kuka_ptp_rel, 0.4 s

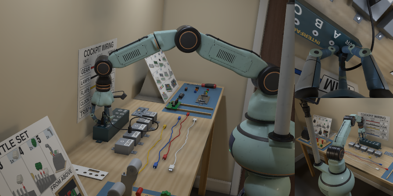R joints -17 59 55 -7 63 -73, 639 173 73, 1 -9 -100, -5 99 -9, 14, tips 0 -23 147, 11 -4 141, -10 0 142. Torso joints 319. Base. Camera 95 1558 636, 24 -93 -29, -96 -27 7

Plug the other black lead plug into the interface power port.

PTP_REL {A1 -0.05, A2 -0.78, A3 0.31, A4 0.03, A5 0.44, A6 -0.01}
GRIP(61.2)
SET_thumb({thumb_x 0.0, thumb_y -8.3, thumb_z -0.1})
SET_index({index_x 40.7, index_y 23.1, index_z 11.0})
SET_middle({middle_x -40.8, middle_y 23.2, middle_z 12.3})
